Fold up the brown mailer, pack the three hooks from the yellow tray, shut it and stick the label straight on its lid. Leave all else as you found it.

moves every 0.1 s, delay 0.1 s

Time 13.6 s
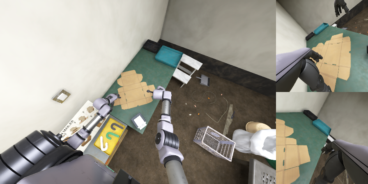C565 R545703342500600500550500587096t515488623i526605624m505606625r484606622l460602603e534626243 L446706321500600500450500413096t515512623i526395624m505394625r484394622l460398603e400643228 E530565

hold
Lm500502500
Lm500519499r501511501l500502501
Lm500544485r504542494l505524507
Lm500556462r505563467l511553495
Li500501500m500542456r504552447l512561467
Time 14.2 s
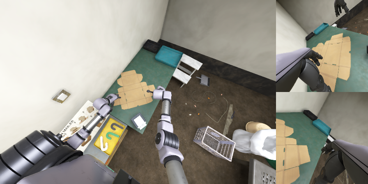C565 R545703342500600500550500587096t515488623i526605624m505606625r484606622l460602603e534626243 L446706321500600500450500413087t515512623i526395624m505427618r486422621l463412609e400643228 E530565

Lm500519468r501524456l507540453
Lr500504478l502511465
Li500499500m500501494r500501493l499498484
Lm500500495r500500495l500499494
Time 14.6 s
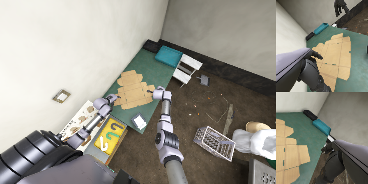C565 R545703342500600500550500587096t515488623i526605624m505606625r484606622l460602603e534626243 L446706321500600500450500413071t515512623i526395624m505457578r489461570l473462563e400643228 E530565

Rm500498500
Rm500481499r501490501l500498501 Lr500499498
Rm500456485r504458494l505476507 Ll500500499
Rm500444462r505437467l511447495
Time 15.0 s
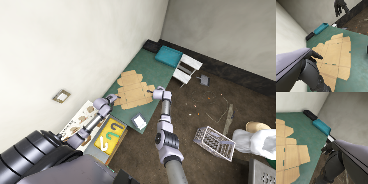C565 R545703342500600500550500587092t515488623i526605624m505585623r485591623l462596606e534626243 L446706321500600500450500413072t515512623i526395625m505457574r489460566l473463560e400643228 E530565

Ri500499500m500458456r504448447l512439467
Rm500481468r501476456l507460453
Rr500496478l502489465
Ri500501500m500499493r500499493l499502484
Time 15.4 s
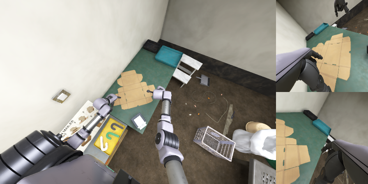C565 R545703342500600500550500587071t515488623i526604625m505543579r489540571l473536566e534626243 L446706321500600500450500413072t515512623i526395625m505457574r489460566l473462560e400643228 E530565

Ri500499501m500500495r500500495l500501494 Li500501500
Rt500503501i499492501 L503499486500508500500t500497501i500504501
Rt500507501i499488501 L508497465500520499500t500493501i499507501
Rt500510501i499488500l500500499 L511497449500529499500t500490501i499509501
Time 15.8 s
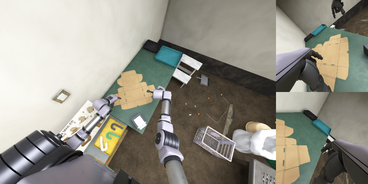C565 R545703342500600500550500587067t515489623i525599626m505544574r489540567l473537560e534626243 L447706317500600500444500417069t515511623i526398625m505457574r489460566l473462560e399643227 E530565

Rt500511501i499489496 L512497444500532498500t500489500i499510500
Rt500510498i499490491 L513496445500532498500t500490498i499510497
Rt500511493i499490487 L513496445500532498500t500489493i499510493
Rt500511489i499491488 L513496444500533498500t500489489i499510489
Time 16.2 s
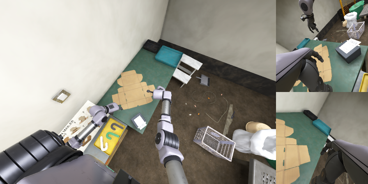C565 R545703342500600500550500587046t515503624i524583620m505543574r489540566l473538560e534626243 L452704295502600501414502450048t515497623i524411624m505457574r489460566l473462560e393637216 E530565

Rt500510486i500496494 L513496445499532498500t500490486i499510487
Rt500508492i500501500 L513496444499533498500t500493494i500504497
Rt500506501i499494497m500500499r500500499l500500499 L513496444499532498500t500493499i499506498m500500499r500500498l500500499
Rt500500499i500499499m500500501r500501500l500499500 L513496444499533498500t500500498i500500497m500500501r500499500l500501500
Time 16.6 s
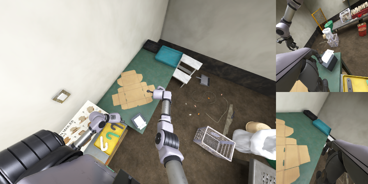C565 R545703342500600500550500587029t515516611i524577611m505544574r489540566l473538559e534626243 L458703270504600500400504498030t515484612i524422614m505457574r489460566l473462559e395633204 E530565

Rt500499499i500501500m500500501r500501500l500500501 L513496444499533499500t500499496i500502495m500500501r500500501l500500501
Rt501507494i500495498m500500498r500500498l500500499 L511497459500524499500t500501499i500499500m500500501r500500501l500500501
Rt500499498i500500499m500500499r500499500l500501500 L506499478499512499500t500490497i499509497m500500497r500500498l500499498
Rt500500498 Lt500500499i500501500m500500499r500500499l500500499
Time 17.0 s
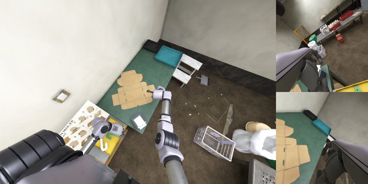C565 R545703342500600500550500587024t516519609i523573609m505544573r489540565l473537559e534626243 L462701253505600499405505530028t515483609i524424611m505457575r489460566l473463560e406633195 E530565

Ri500503501m500500501r500500501 Lt500497499i500503498
Rm500500501 Lt500504501i500496501r500500501l500500501
Lm500500501
Lt500502500
